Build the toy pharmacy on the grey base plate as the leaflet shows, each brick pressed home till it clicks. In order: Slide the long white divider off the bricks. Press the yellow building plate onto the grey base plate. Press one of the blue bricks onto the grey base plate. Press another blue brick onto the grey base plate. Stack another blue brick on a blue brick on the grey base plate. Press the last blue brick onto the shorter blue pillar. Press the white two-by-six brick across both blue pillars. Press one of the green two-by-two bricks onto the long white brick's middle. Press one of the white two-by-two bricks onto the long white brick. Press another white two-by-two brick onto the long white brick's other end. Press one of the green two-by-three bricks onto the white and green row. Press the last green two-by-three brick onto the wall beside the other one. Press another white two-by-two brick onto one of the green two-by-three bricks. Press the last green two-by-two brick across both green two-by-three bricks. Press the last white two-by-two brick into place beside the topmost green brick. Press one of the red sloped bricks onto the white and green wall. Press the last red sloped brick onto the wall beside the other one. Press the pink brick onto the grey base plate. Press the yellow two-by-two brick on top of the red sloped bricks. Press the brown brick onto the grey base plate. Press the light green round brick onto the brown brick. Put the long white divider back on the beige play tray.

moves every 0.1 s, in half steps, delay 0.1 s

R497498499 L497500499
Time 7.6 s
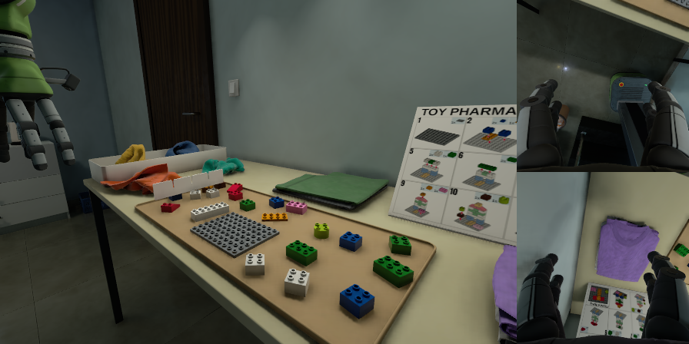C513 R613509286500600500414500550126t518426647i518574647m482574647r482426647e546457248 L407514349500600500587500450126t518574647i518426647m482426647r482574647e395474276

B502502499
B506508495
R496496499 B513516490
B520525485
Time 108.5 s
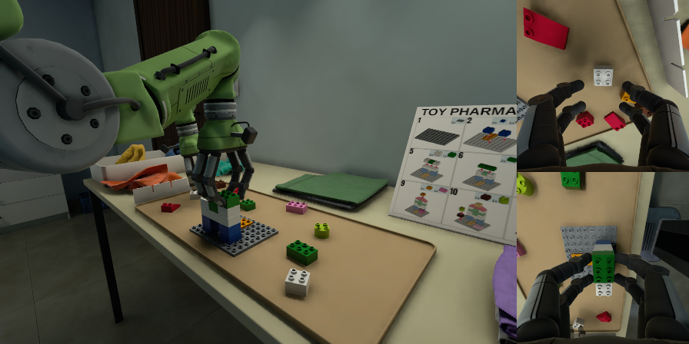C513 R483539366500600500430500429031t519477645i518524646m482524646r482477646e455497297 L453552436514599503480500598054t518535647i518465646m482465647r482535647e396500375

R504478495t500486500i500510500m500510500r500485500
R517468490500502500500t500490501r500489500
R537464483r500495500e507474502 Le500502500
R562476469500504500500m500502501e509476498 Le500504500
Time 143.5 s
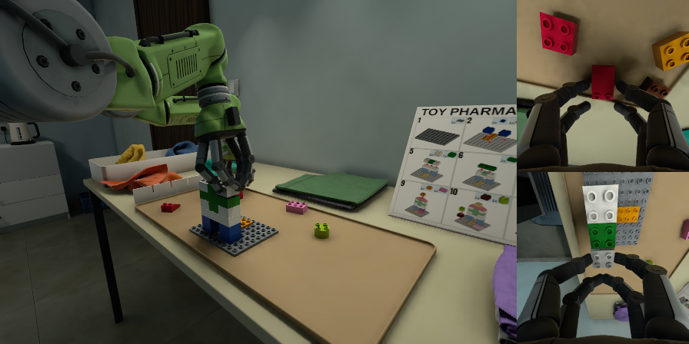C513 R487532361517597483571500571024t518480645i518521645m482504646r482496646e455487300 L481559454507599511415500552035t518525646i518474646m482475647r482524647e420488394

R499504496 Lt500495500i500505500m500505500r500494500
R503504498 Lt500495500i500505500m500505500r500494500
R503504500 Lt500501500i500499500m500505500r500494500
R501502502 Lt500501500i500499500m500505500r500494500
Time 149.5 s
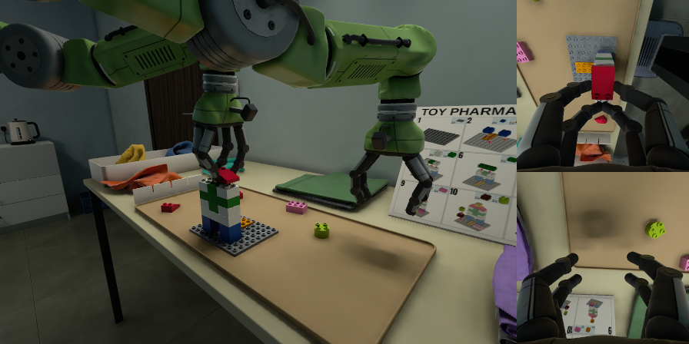C513 R563542360500600501421499561070t518457647i518543647m482543646r482458647e499473318 L480527369490599509430500428024t518519645i518479646m482495646r482503646e409475363

R519516499500486500500
R510514500500492500500
R502510499
hold
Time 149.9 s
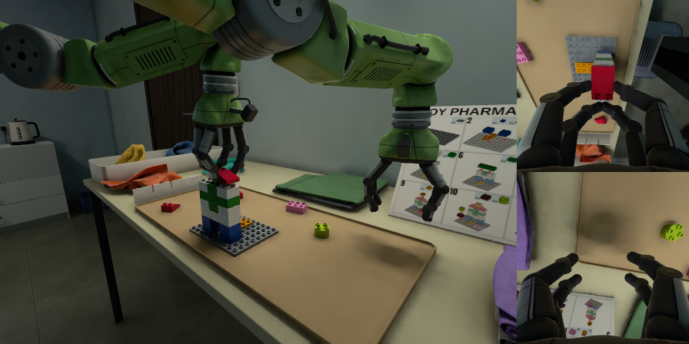C513 R567546360499600500415499553070t518457647i518543647m482543646r482458647e503471320 L480527369490599510430500428024t518519645i518479646m482495646r482503646e409475362

hold
hold
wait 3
R497496502 L496500501
hold
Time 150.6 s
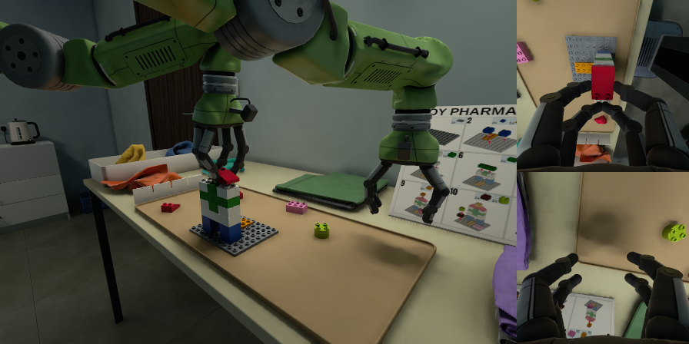C513 R567546360500600500415500553070t518457647i518543647m482543646r482458647e502472320 L480527369490599510430500428024t518519645i518479646m482495646r482503646e409475362

hold
hold
L496502498500498500500
L496504498
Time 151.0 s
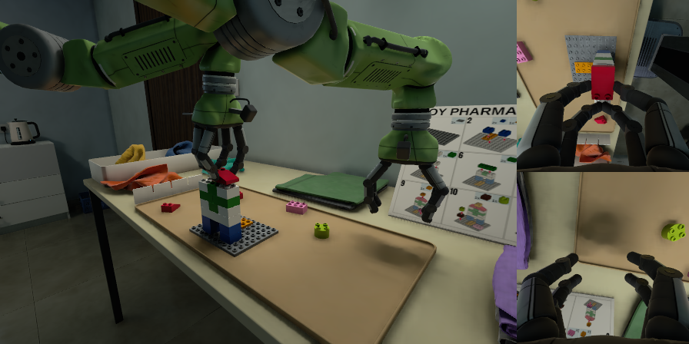C513 R567546360500600500415500553070t518457647i518543647m482543646r482458647e502472320 L479527370490599510431500428024t518519645i518479646m482495646r482503646e409475362

L494506499500498500500
L496506501
L494504499
L494502499
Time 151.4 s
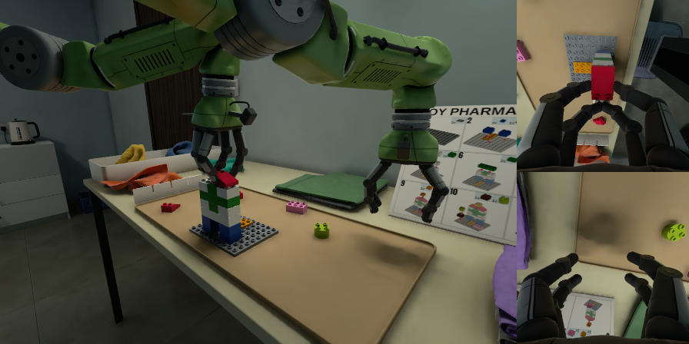C513 R567546360500600500415500553070t518457647i518543647m482543646r482458647e502472320 L479528369490599510431500427024t518519645i518479646m482495646r482503646e408476362

L496502498
L499500498
L500500500
L501500502
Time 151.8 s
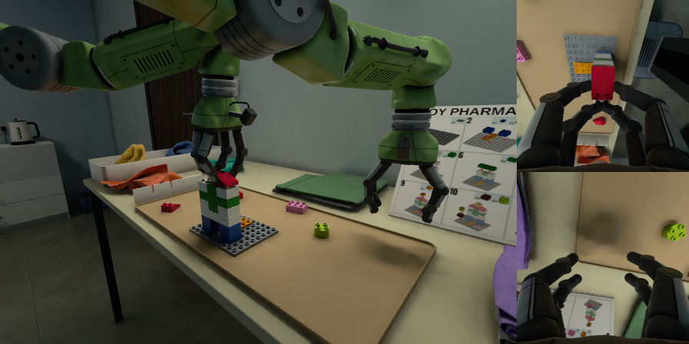C513 R567546360500600500415500553070t518457647i518543647m482543646r482458647e502472320 L479529369490599510431500427024t518519645i518479646m482495646r482503646e408476362

L498500501
L497500502
L496500501
L494502499
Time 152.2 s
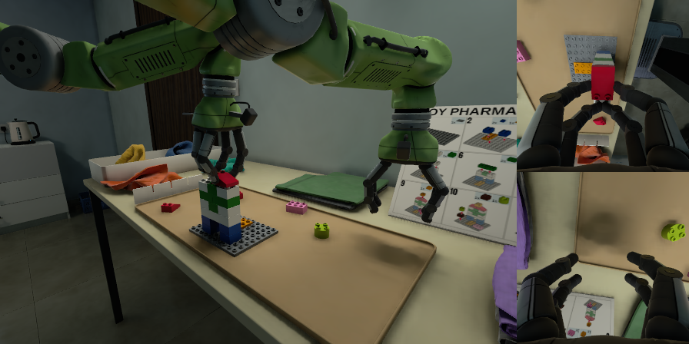C513 R567546360500600500415500553070t518457647i518543647m482543646r482458647e502472320 L479529369490599509431500427024t518519645i518479646m482495646r482503646e408476362

R497498500 L494508499
L497512500
L497516500
L497520500t500468483i500547469
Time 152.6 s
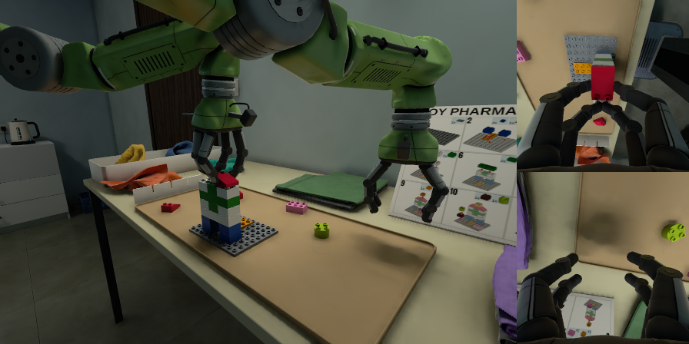C513 R567546360500600500415500553070t518457647i518543647m482543646r482458647e502471320 L479529369491599509431500427024t518519645i518479646m482495646r482503646e408476362

L497522500
L497522500
Lt500467482i500546471
hold
